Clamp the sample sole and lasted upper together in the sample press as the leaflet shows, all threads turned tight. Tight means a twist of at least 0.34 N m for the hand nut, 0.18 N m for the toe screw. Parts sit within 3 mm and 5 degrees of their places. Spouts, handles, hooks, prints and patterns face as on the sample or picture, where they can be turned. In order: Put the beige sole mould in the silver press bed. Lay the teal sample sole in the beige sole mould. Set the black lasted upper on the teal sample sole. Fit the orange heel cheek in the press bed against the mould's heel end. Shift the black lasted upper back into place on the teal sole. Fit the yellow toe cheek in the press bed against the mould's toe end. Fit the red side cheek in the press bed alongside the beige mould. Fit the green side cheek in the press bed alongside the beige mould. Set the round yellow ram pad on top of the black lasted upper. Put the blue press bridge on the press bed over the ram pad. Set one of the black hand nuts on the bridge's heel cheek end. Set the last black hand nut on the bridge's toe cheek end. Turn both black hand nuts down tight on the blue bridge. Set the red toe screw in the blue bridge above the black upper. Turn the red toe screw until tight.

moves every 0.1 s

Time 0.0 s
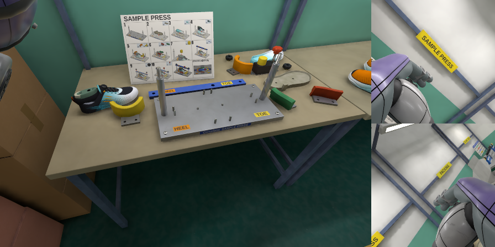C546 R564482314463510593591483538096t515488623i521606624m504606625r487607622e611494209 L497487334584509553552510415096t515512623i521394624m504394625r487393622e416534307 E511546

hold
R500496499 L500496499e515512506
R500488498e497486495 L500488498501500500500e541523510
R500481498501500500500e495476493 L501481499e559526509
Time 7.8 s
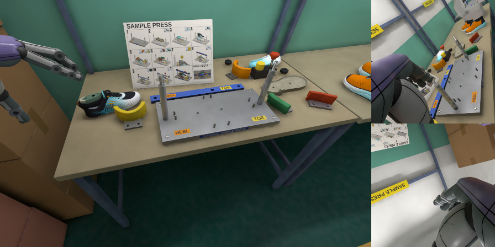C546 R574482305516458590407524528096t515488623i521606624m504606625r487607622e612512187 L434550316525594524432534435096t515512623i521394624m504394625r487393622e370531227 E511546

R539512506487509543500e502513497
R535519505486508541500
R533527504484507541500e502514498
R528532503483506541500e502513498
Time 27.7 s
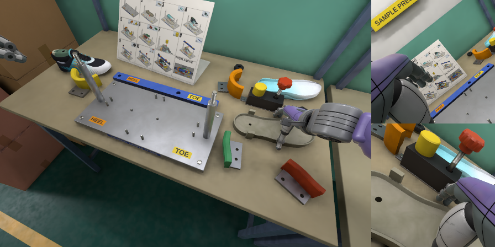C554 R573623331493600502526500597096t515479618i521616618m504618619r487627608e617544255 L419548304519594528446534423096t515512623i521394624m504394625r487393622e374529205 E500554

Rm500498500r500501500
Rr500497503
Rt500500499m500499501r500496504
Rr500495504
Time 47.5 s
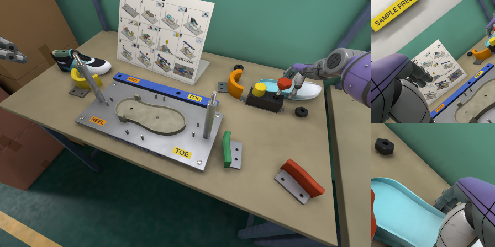C554 R597620380491600502502498600073t516501625i521587625m504590625r487593621e596551284 L419549304519594528446534423096t515512623i521394624m504394625r487393622e374529205 E500554

R500479501t499514500i500492500m500494499r500497500e508486497
R500473501
R500473500
R500480499
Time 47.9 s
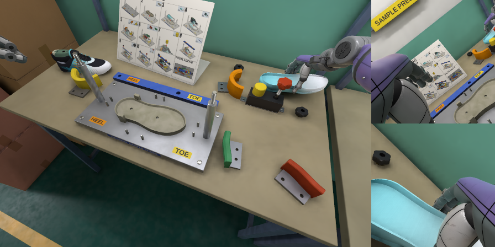C554 R597611380492600502502498600072t516501625i521587625m504590625r487592621e599546283 L419548304519594528446534423096t515512623i521394624m504394625r487393622e374529205 E500554

R500489500
hold
R499499500
hold
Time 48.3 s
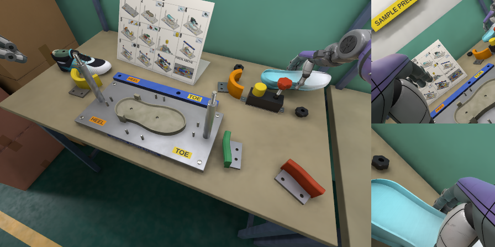C554 R597608380491600502502498600071t515502625i521587625m504590625r487592621e600545282 L419548304519594528446534423096t515512623i521394624m504394625r487393622e374529205 E500554

hold
R500493500
R498483500
R492468498500501500500
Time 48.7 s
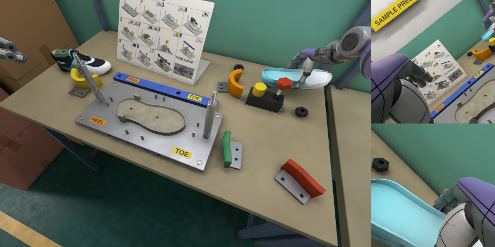C554 R596605380491600502502498600071t515502625i521586625m504590625r487592621e600543282 L419548304519594528446534423096t515512623i521394624m504394625r487393622e373529205 E500554

R483459495
R472458492500502500500e511477492
R462461490500503501500
R456464489500504501500
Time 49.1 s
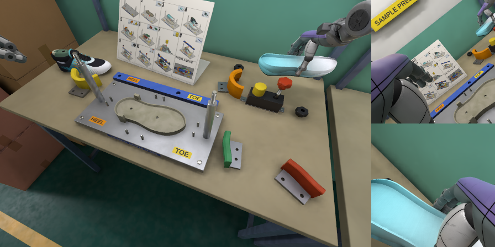C554 R586588377491600502505498600071t515502625i521586625m504590625r487592621e605535279 L419548304519594528446534423096t515512623i521394624m504394625r487393622e374529205 E500554

R454465489500504501500
R452468488499503500500
R450471487499503500500
R448478486500504501500e492488509
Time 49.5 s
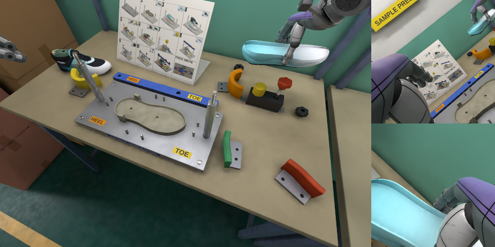C554 R567575372492600503510498599071t515502625i521586625m504590625r487592621e604530280 L419548304519594528446534423096t515512623i521394624m504394625r487393622e374529205 E500554

R446484486500504501500e488489513
R445492486499504501500e484491516
R443496486499504500500
R443498486500504500500
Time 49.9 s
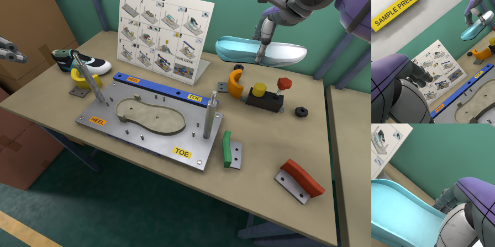C554 R544571367491600503516498599071t515502625i521586625m504590625r487592621e598527286 L419549304519594528446534423096t515512623i521394624m504394625r487393622e374529205 E500554

R443500485500504501500
R442500485500504501500
R444500486500504500500e466495523
R444500486499504500500e462495523
